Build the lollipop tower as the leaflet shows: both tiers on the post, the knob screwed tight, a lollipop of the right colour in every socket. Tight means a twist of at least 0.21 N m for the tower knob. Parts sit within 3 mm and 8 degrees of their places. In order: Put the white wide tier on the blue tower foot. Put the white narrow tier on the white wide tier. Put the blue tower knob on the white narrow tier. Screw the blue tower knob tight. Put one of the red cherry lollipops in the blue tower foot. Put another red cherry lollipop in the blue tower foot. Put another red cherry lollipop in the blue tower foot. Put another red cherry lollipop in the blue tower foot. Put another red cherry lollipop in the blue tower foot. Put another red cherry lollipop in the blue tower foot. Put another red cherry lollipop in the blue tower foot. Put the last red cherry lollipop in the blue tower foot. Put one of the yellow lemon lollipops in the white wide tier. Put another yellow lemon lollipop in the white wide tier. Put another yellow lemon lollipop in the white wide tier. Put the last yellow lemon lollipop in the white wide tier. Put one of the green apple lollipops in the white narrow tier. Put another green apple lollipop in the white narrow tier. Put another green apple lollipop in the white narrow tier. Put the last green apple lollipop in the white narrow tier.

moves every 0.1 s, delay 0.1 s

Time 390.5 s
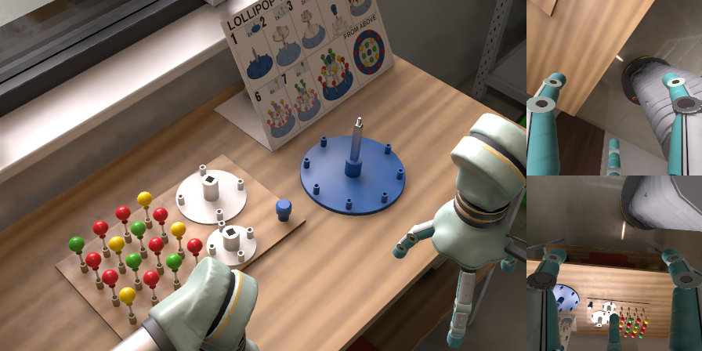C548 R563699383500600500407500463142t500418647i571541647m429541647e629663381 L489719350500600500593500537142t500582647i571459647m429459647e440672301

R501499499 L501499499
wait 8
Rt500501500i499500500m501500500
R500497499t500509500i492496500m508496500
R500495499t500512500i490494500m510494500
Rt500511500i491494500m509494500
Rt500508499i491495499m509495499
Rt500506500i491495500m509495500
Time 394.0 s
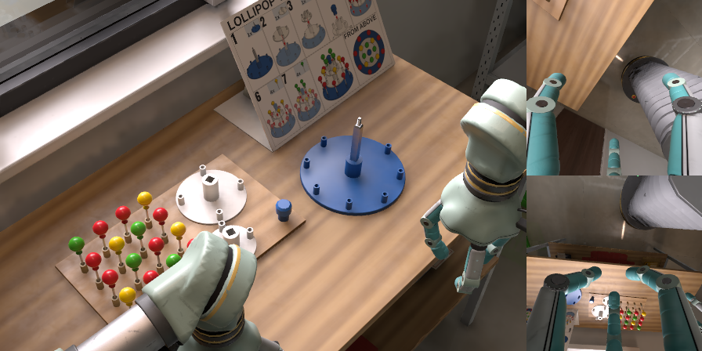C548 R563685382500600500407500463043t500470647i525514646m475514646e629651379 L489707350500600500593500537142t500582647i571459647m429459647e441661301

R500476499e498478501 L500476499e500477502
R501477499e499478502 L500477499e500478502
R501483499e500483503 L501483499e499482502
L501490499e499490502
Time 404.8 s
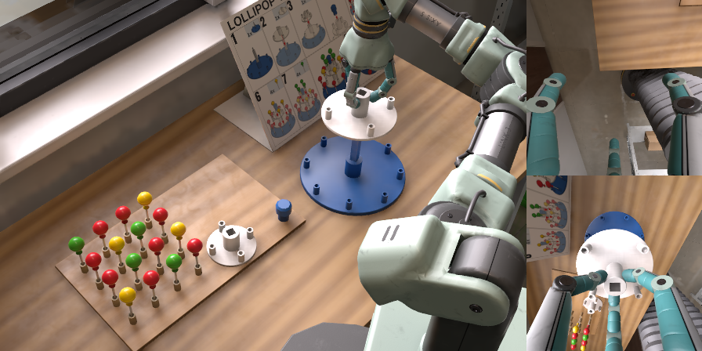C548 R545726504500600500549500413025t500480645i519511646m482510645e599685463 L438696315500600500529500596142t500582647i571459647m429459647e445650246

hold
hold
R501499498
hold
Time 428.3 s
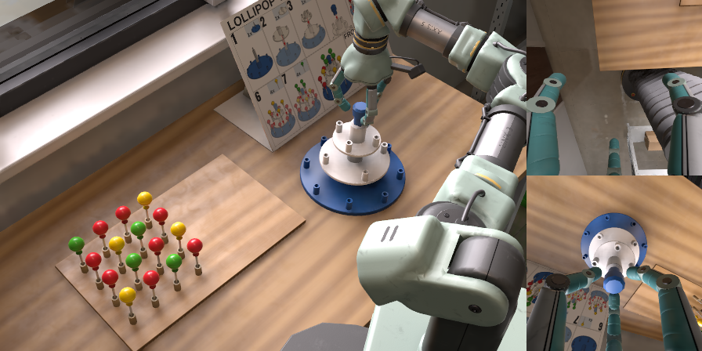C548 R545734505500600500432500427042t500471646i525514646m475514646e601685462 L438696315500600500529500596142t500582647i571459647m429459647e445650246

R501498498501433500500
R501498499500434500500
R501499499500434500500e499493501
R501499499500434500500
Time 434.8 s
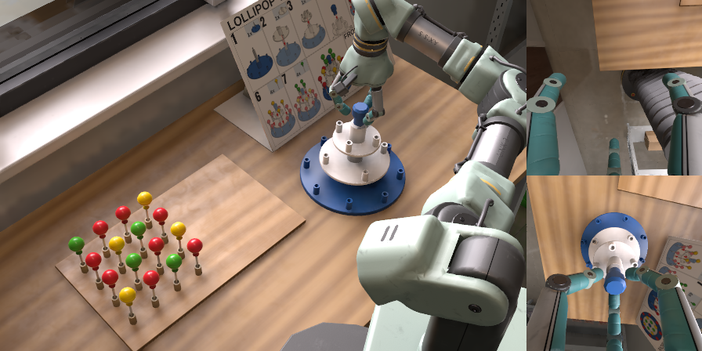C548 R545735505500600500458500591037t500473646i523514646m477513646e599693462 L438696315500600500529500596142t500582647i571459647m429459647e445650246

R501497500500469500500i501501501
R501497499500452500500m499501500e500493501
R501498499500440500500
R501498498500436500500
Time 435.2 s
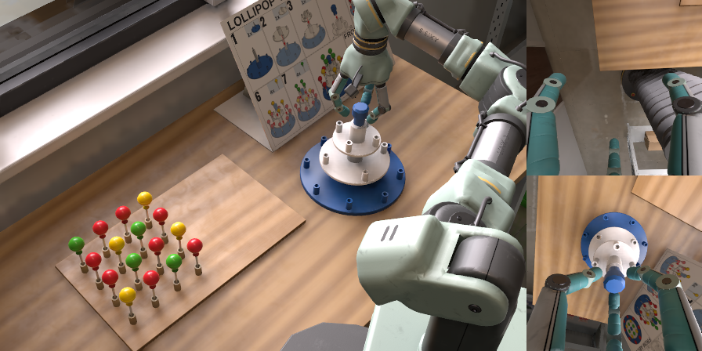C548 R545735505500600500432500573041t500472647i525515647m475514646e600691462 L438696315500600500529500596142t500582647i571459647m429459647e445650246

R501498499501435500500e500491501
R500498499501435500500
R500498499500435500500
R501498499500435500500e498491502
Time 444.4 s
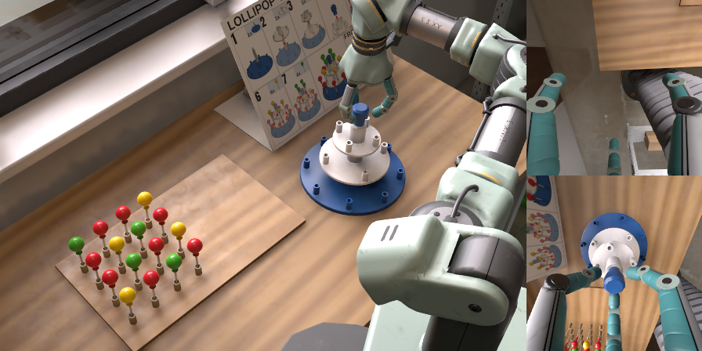C548 R545735505500600500544500410041t500471646i525514646m475514646e601680462 L438696315500600500529500596142t500582647i571459647m429459647e445649246

R500498499500435501500
R501498499500435500500e498493501
R501499498500435500500
R501498499500435500500
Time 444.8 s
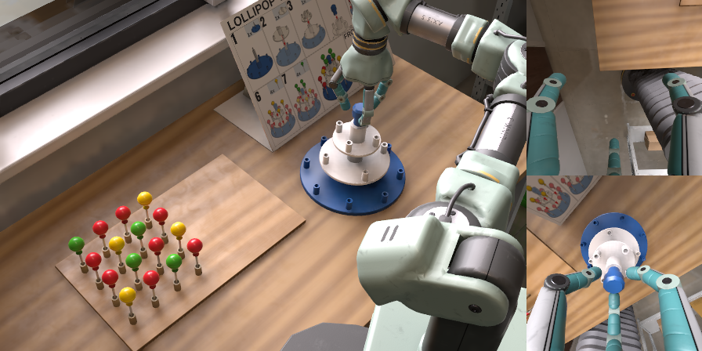C548 R545735505500600500594500467041t500471646i525514646m475514646e601678462 L438696315500600500529500596142t500582647i571459647m429459647e445649246

R501498499500435500500e498495501
R501498499501435500500
R500498498500435500500
R501498498500435500500e498495501
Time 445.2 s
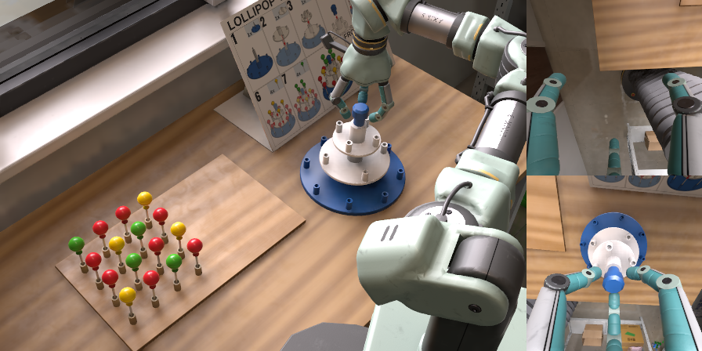C548 R545735505500600500590500544041t500471646i525514646m475514646e601676462 L438696315500600500529500596142t500582647i571459647m429459647e445649246

R501498499500435500500
R500499499500435500500
R500499499500435500500e497494501
R500499499500438500500t500504500i497498500m503498500
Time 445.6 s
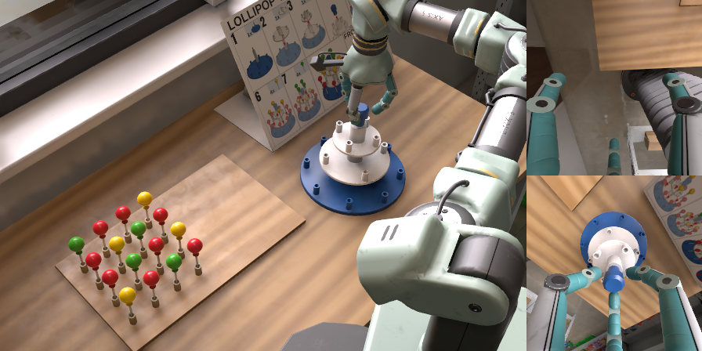C548 R545735505500600500533500595041t500471646i525514646m475514646e601673461 L438696315500600500529500596142t500582647i571459647m429459647e445649246

R501498499500455500500t500512500i490495500m510494500
R501499499500475500500i490495500
Rt500502499i498499499m503499499
Rt500505497i494495496m507496496
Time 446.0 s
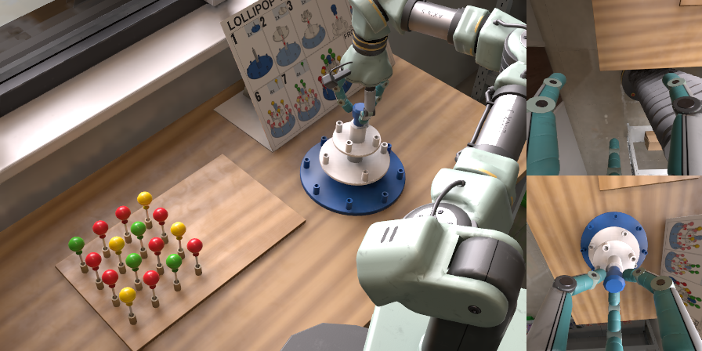C548 R545735505500600500483500599028t500478648i519512647m481511647e601671461 L438696315500600500529500596142t500582647i571459647m429459647e445650246

Rt500511493i487491491m515492491
Rt500515493i482488490m518490490
hold
R501498499500504500500i484490491
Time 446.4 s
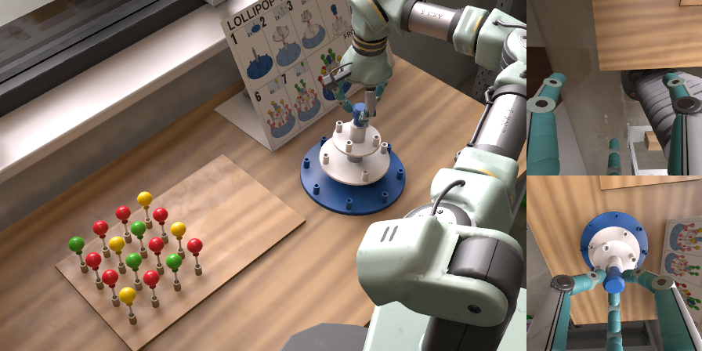C548 R545735505500600500483500599026t500478646i518511645m482510645e601671461 L438696315500600500529500596142t500582647i571459647m429459647e445650246

R501498499500522500500e498505502
R501498499500543500500
R501498498501559500500
R501498498501565500500e500509501
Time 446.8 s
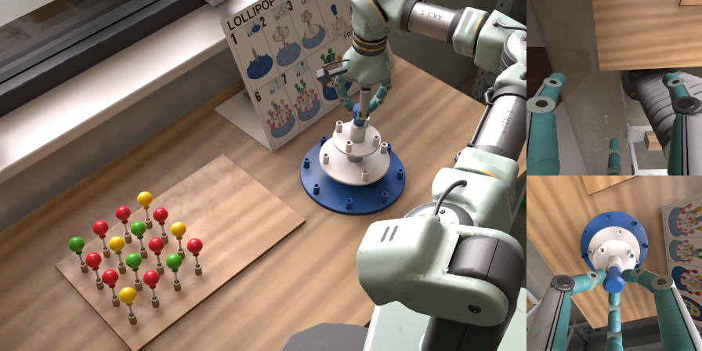C548 R545735505500600500514500599026t500478646i518510645m483510645e601672462 L438696315500600500529500596142t500582647i571459647m429459647e445649246

R500498499501566500500
R500498499500566501500
R500498499500566501500
R501498499500566501500e498507502
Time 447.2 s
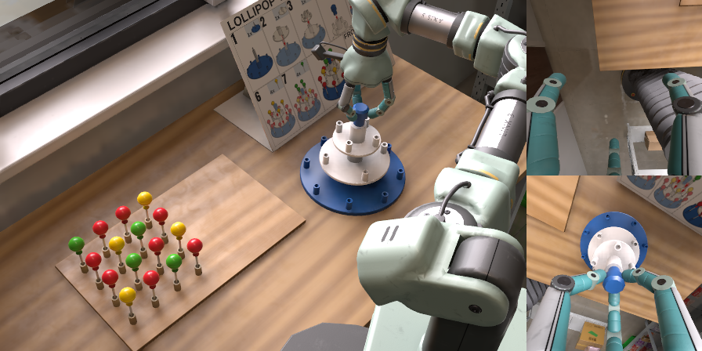C548 R545735505500600500580500560026t500478646i518511645m482510645e601675462 L438696315500600500529500596142t500582647i571459647m429459647e445649246

R500498499500566500500
R500498500500566500500
R501498500501566500500e499509502
R501498500501566500500
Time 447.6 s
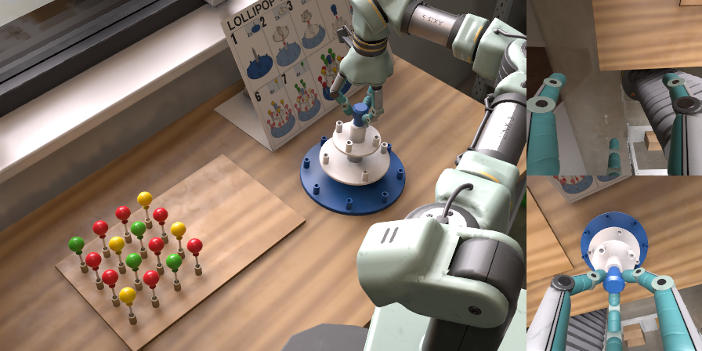C548 R545736505500600499599500484026t500478646i518511645m482510645e601677462 L438696315500600500529500596142t500582647i571459647m429459647e445650246

R501498500501566500500
R501498500500566500500i485489492m516489491
R501498500500567500500e498508503
R501498500500567500500
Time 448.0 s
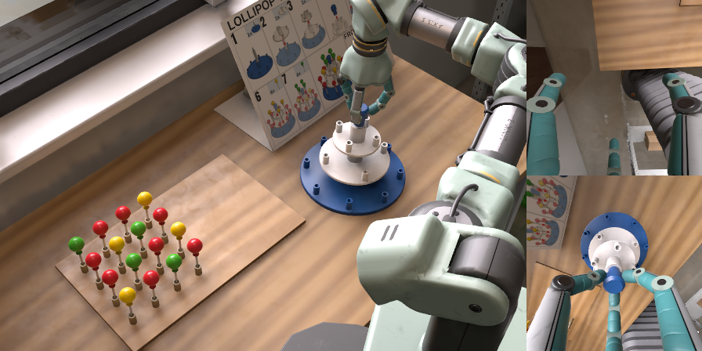C548 R545735505500600500558500419026t500479646i518511645m482510646e602679462 L438696315500600500529500596142t500582647i571459647m429459647e445649246

R501498500500566500500
R501498500500566500500e498508501 Le500499501
R502498499500566500500
R502498499500566500500i484488491
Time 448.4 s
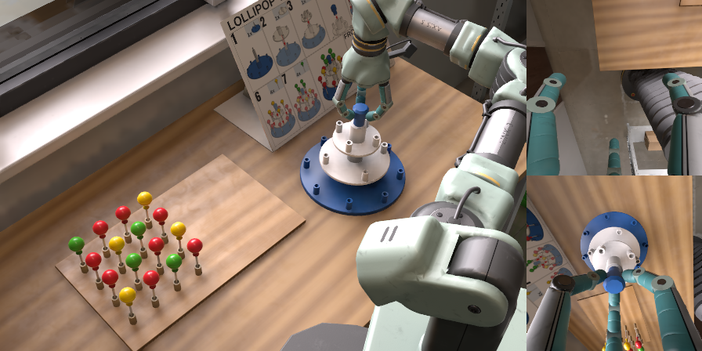C548 R545735505500600500482500402026t500479646i518511645m482510645e601682462 L438696315500600500529500596142t500582647i571459647m429459647e445649246

R502499499500566500500e497509501
R502499499500566500500
R502499499500567500500
R502499499500567500500e497510501
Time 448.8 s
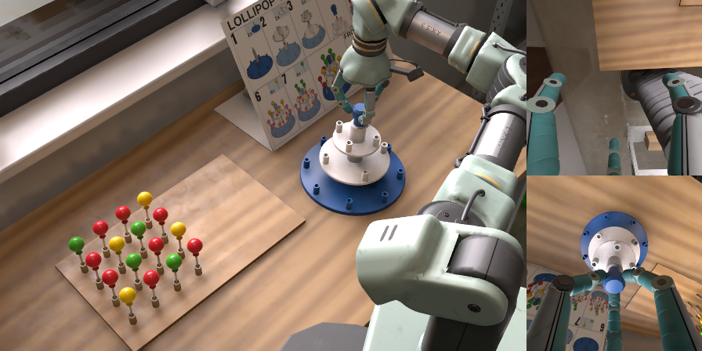C548 R545736505499600500417499444026t500479646i519511645m482510645e601685462 L438696315500600500529500596142t500582647i571459647m429459647e445649246

R502499499500566500500
R502498499500566500500
R501499498500566500500
R501499498500566500500e495510502
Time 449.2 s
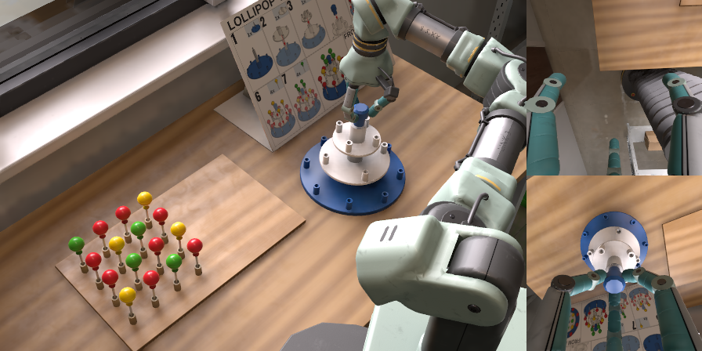C548 R545736505500600500402500520026t500479646i519510645m483510645e601688462 L438696315500600500529500596142t500582647i571459647m429459647e445649246

R501499498500566500500
R501499498499563500500t500510495i487492493m512491493
R501499498500546500500t500503499i496497498m504497498
R501499498500526500500t500499500i501500500m499500500
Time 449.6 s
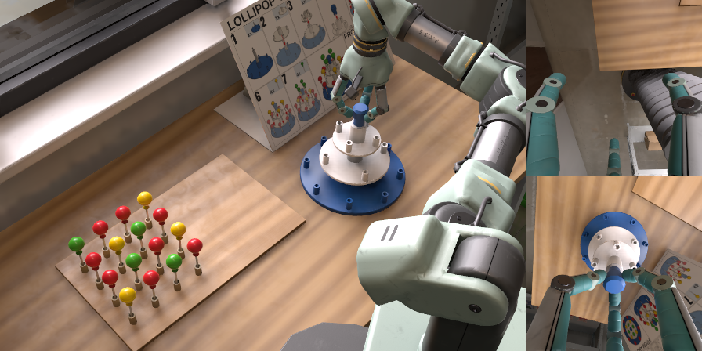C548 R545736505500600500445500583026t500478646i519511645m482510645e600691462 L438696315500600500529500596142t500582647i571459647m429459647e445649246

Rt500498500i502501500m498501500
Rt500497500i503501500m497501500
Rt500496500i503502500m497501500
Rt500497500
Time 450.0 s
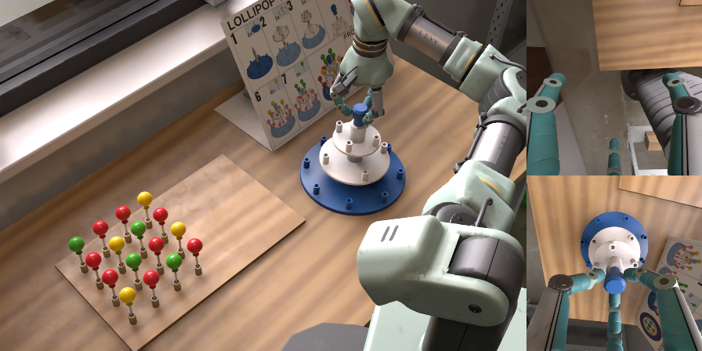C548 R545736505500600500457500590032t500475646i522512646m480512646e600692462 L438696315500600500529500596142t500582647i571459647m429459647e445649246

R500498499500500500500t500498500m497502500
R500497499500499500500t500498501i502501501
R501497499500495500500m497502501
R501497499500486500500i501501501m498501501
R501497499500469500500t500499500i501501500e499497501
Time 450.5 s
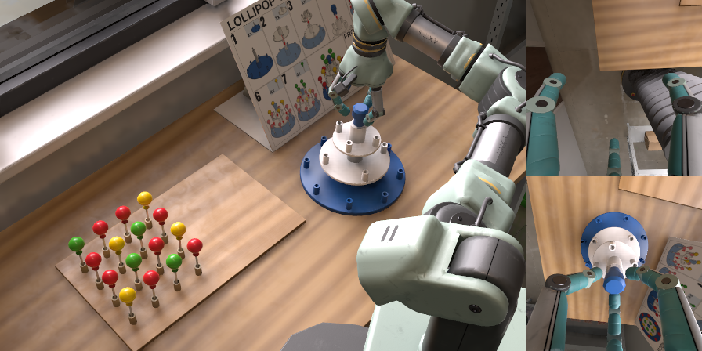C548 R545736505500600500456500590039t500472647i524514646m476514646e599692462 L438696315500600500529500596142t500582647i571459647m429459647e445649246

R500497499500452500500
R500498499500440500500
R501498498500436500500
R501498498500435500500e501492500
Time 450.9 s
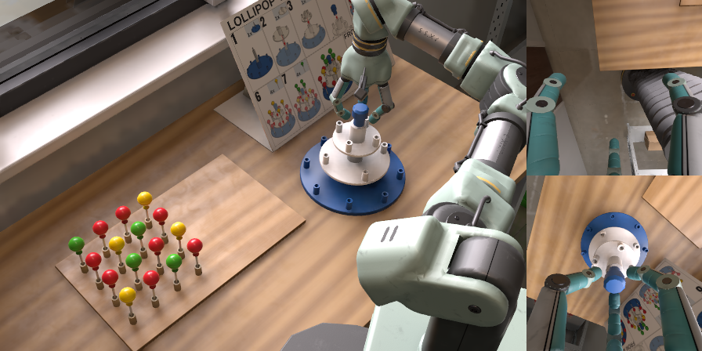C548 R545735505500600500419500558041t500471647i525514646m475514647e600690462 L438696315500600500529500596142t500582647i571459647m429459647e445649246

R501498498500435500500
R500498499500435500500
R500498499500435500500
R500498499500435500500e500493500
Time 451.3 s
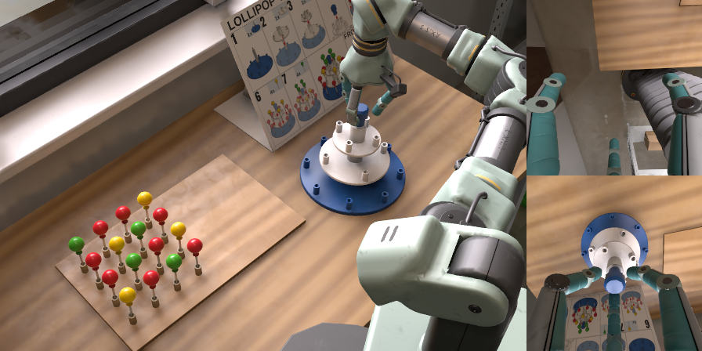C548 R545735505500600500401500484042t500471647i525514646m475514647e601687462 L438696315500600500529500596142t500582647i571459647m429459647e445649246

R501498499500435500500
R501498499500435500500
R501498499500435500500e500493500
R500498499500435500500
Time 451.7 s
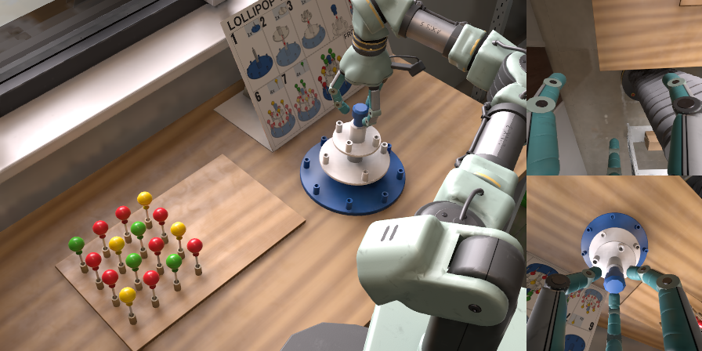C548 R545735505500600500442500419042t500471647i525514646m475514647e601683462 L438696315500600500529500596142t500582647i571459647m429459647e445649246

R500498499500435501500
R501498499500435500500e499493500
R501498498500435500500
R501498498500434500500
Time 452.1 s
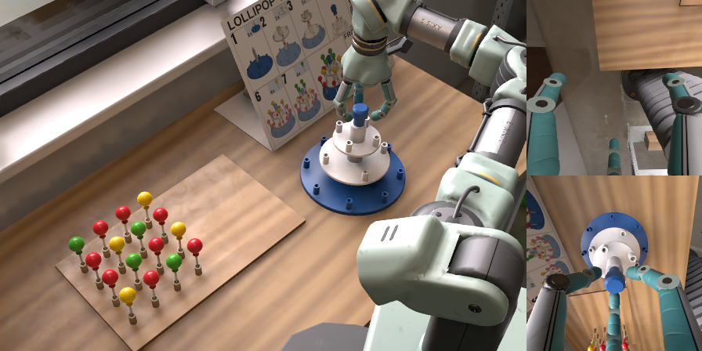C548 R545735505500600500516500401042t500471647i525514646m475514647e601681462 L438696315500600500529500596142t500582647i571459647m429459647e445649246

R501498498500434500500e500494500
R501498499500435500500
R500498499500435500500
R500499499500435500500e498494501
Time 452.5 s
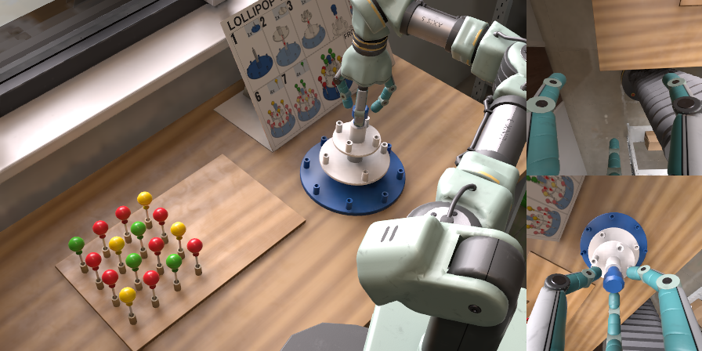C548 R545735505500600500582500442042t500471647i525514646m475514647e601678462 L438696315500600500529500596142t500582647i571459647m429459647e445649246

R500498499500435501500
R501498499500435501500
R501498499500435500500e499495500
R501498499500435500500
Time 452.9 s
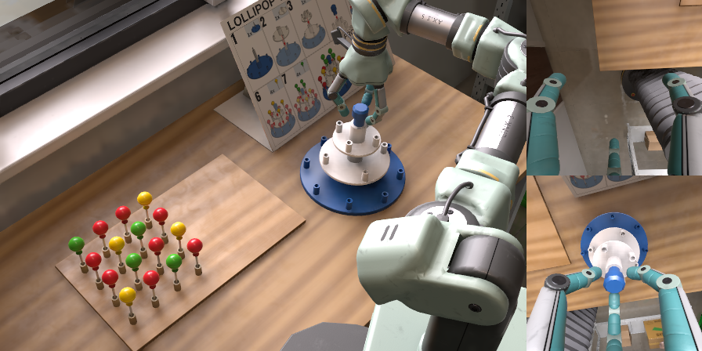C548 R545735505500600500599500517042t500471647i525514646m475514647e601676462 L438696315500600500529500596142t500582647i571459647m429459647e445649246

R500498499500435500500
R501498499500435500500e499494500
R501498499500435500500
R501498498500435500500
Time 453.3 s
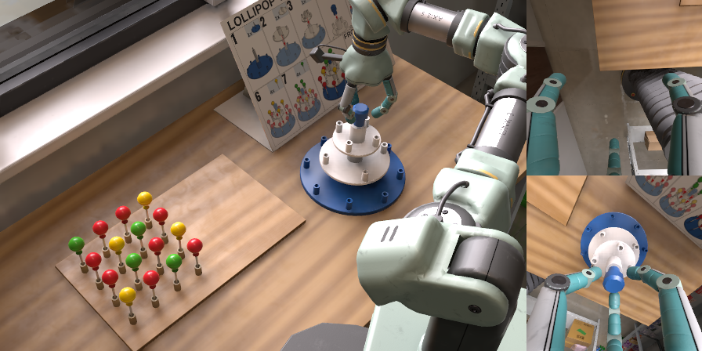C548 R545735505500600500558500582042t500471647i525514646m475514647e601674462 L438696315500600500529500596142t500582647i571459647m429459647e445649246

R501499498500438500500t500504500i497498500m504498500e499496500
R500499499500455500500t500512500i490494500m510494500
R500500499500475500500t500512500m510494500
Rt500502499i497499499m503498499
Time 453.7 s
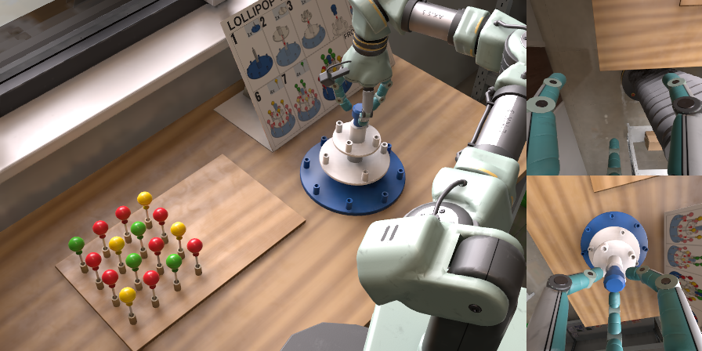C548 R545735505500600500489500599034t500475647i522513647m479513647e601672461 L438696315500600500529500596142t500582647i571459647m429459647e445649246

Rt500506496i493496495m508496495
Rt500512493i486491491m516491490
Rt500516493i482488490m520489489
Rm518490490
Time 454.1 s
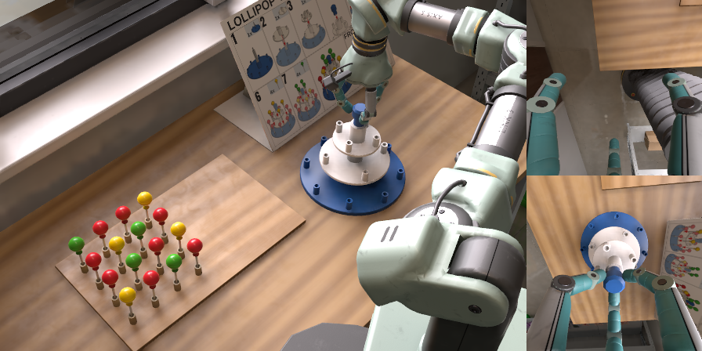C548 R545736505500600500481500598027t500478646i519511645m482510646e601672462 L438696315500600500529500596142t500582647i571459647m429459647e445649246

R501498499500504500500
R501498499500522500500
R501498499501544501500
R500498499501559501500e500508501
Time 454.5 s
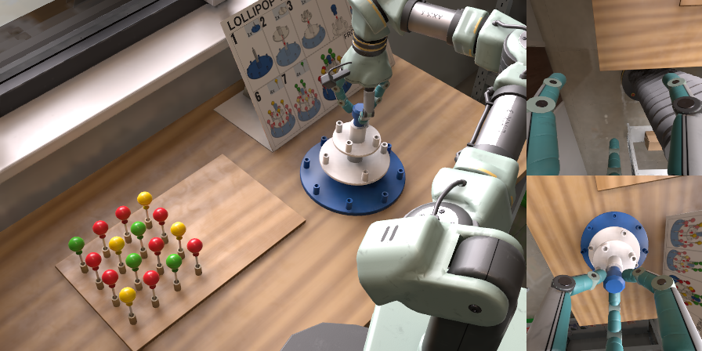C548 R545736505500600499495501600026t500479646i519510645m483510646e601672462 L438696315500600500529500596142t500582647i571459647m429459647e445649246

R500498499501565500500
R500498499500566500500
R500498499500566500500
R500498499500566500500e498508502
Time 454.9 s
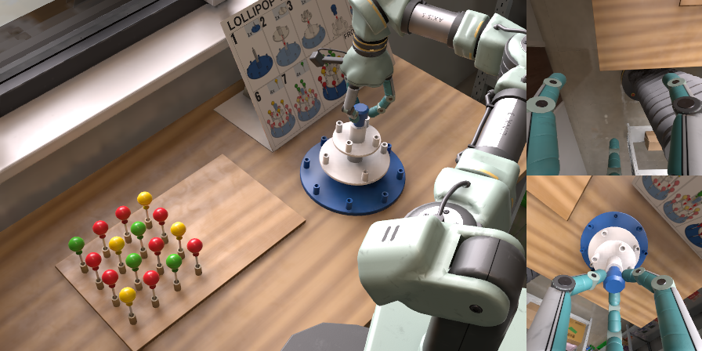C548 R545736505500600500566500575026t500479646i519510645m483510646e601674462 L438696315500600500529500596142t500582647i571459647m429459647e445649246

R500498499501566500500
R501498499501567500500
R501498500501567500500
R501498500500567500500e498508502
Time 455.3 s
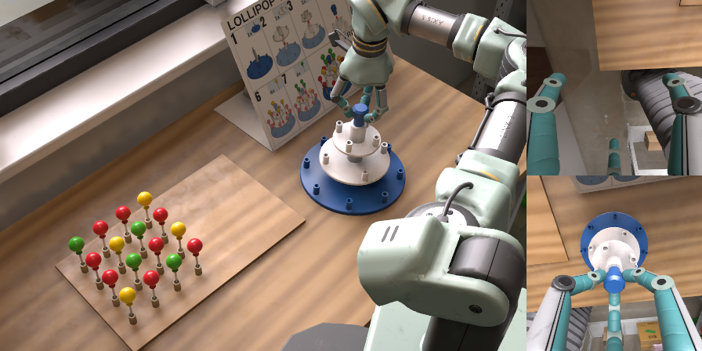C548 R545736505500600500600500505026t500479646i518511645m483510646e601676462 L438696315500600500529500596142t500582647i571459647m429459647e445649246

R501498500500566500500
R501498500500566500500
R501498500500566500500e499509502
R501498500501567500500
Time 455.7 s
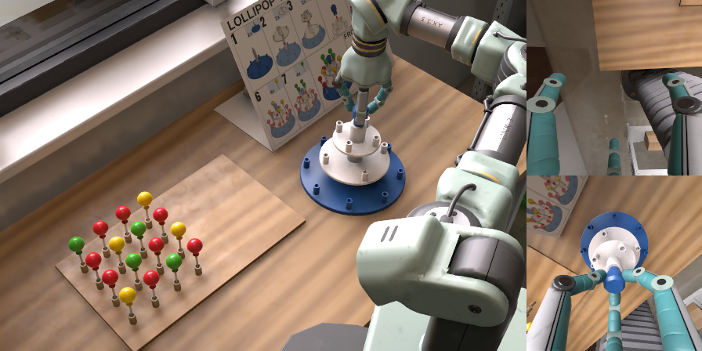C548 R545736505500600500573500432026t500479646i519511646m483511646e601678462 L438696315500600500529500596142t500582647i571459647m429459647e445649246

R502498500501567500500
R502498499500567500500m516487490
R502498499500564500500e498508501 Le500500501
R503498499500552500500t500514493i480492490m514485491
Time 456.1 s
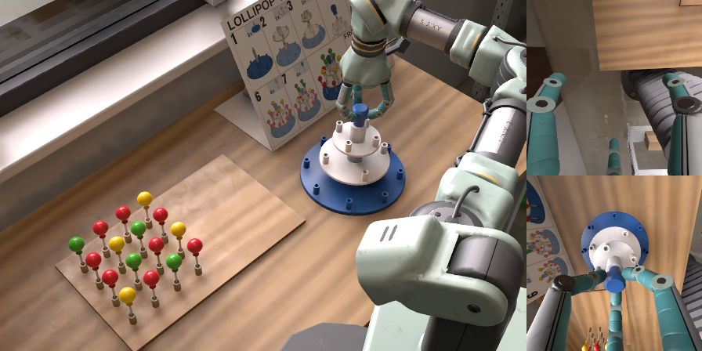C548 R545736505500600500503500400026t500479646i521508646m485513645e601681462 L438696315500600500529500596142t500582647i571459647m429459647e445649246

R501498499500494500500i479495490m512483491
R501498498500476500500i477497490m510480491
hold
Ri480495491m514482490
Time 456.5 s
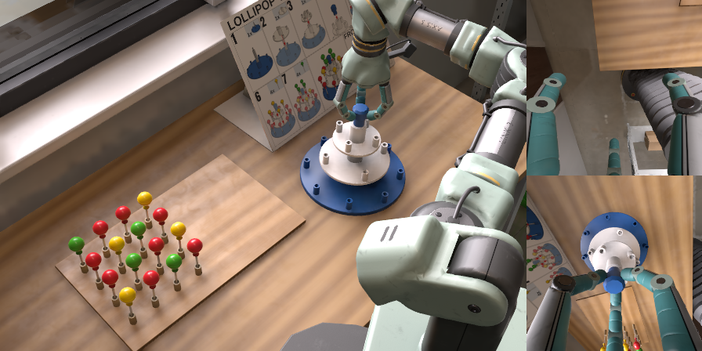C548 R545736505500600500497500400026t500479646i519508645m483512646e601681462 L438696315500600500529500596142t500582647i571459647m429459647e446649246

hold
R499498499500502500500
R499498499500516500500
R499498499500531500500
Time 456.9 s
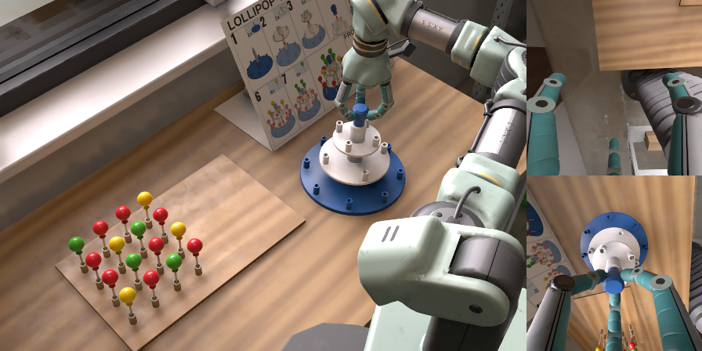C548 R545736505500600500497500400026t500479646i518508645m482511646e602681462 L438696315500600500529500596142t500582647i571459647m429459647e446649246

R500498499500531500500i481496491m515482489
Ri479498491m512480490
Ri478500491m510479490
hold
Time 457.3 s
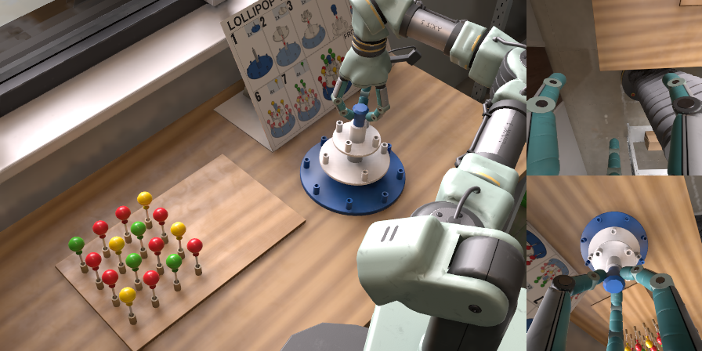C548 R545736505500600500469500405026t500479646i521506645m485513646e601682462 L438696315500600500529500596142t500582647i571459647m429459647e446649246

Ri477501490m509478490
Rt500512495i481499493m509483492
Rt500505498i493500498m504494498
R500497499t500499500i501500500m499500500
R500496499t500498500i502501500m498501500
R500495499t500497500i502502500m497501500
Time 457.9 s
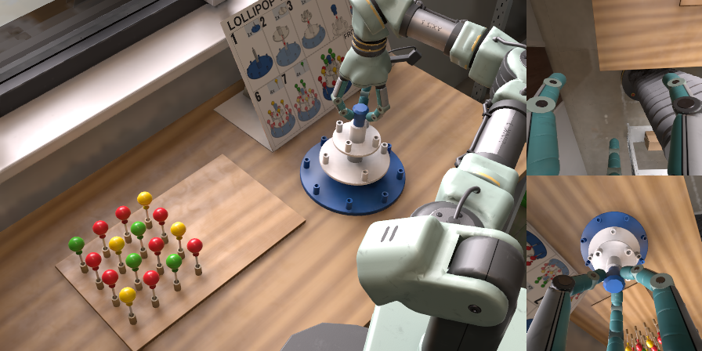C548 R545736505500600500469500405028t500478646i522506646m485514646e601682462 L438696315500600500529500596142t500582647i571459647m429459647e446649246

R500488498t500496500i502503500m496501500
R499481497t500501500i499502500m498499500
R491478490t500502500
R480481482t500501500i498502500m499498500
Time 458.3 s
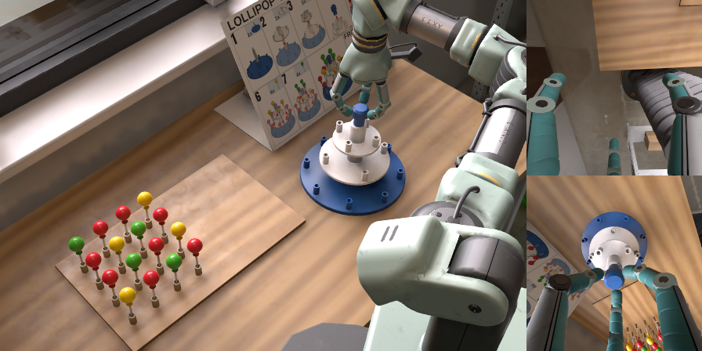C548 R545733505500600500468500405034t500474646i524509646m481515646e601681462 L438696315500600500529500596142t500582647i571459647m429459647e446649246

R466488471i498503500m498498500
R455494463e478504512 Le499500502
R448500457
R445503455
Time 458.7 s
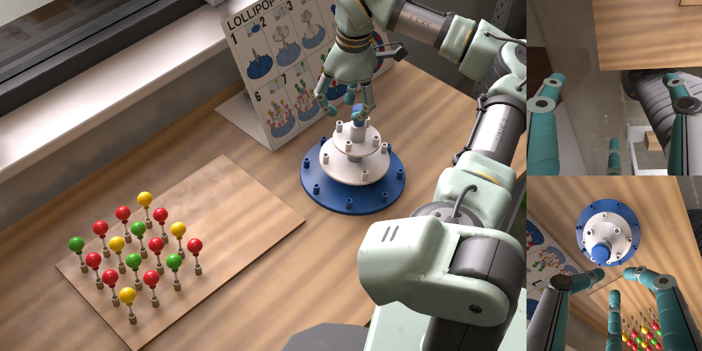C548 R535728496500600500468500405033t500475646i522511646m479513646e597680464 L438696315500600500529500596142t500582647i571459647m429459647e446649246

R446507455500500500500
R446508455i500501501m499500501
R447509455
R446508455
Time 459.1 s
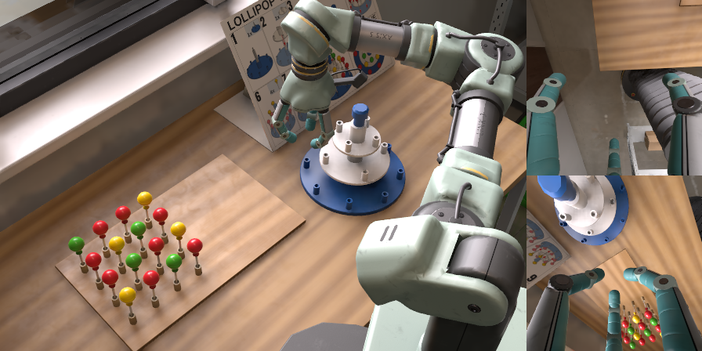C548 R516730481500600500468501405033t500475646i521512646m479513646e585681469 L438696315500600500529500596142t500582647i571459647m429459647e445649246

R447509455
R446509456500499500500
R446510456
R447511456e437500504 Le499501501
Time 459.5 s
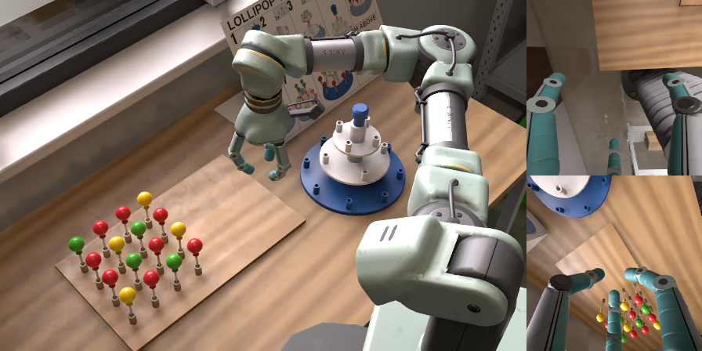C548 R498734465501600500468501405034t500475646i522513647m478513647e567680473 L438696315500600500529500596142t500582647i571459647m429459647e445649246

R448515456e437502500
R449519457
R456526463
R464530470
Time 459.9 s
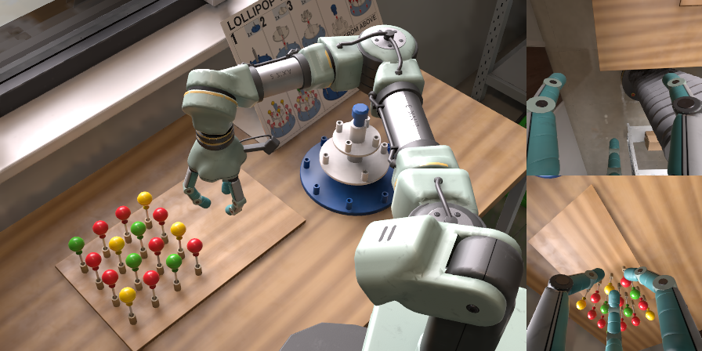C548 R479739449501600501469501405034t500475646i522513647m478513647e545681473 L438696315500600500529500596142t500582647i571459647m429459647e445649246

R478527481
R490518490
R498509497
hold
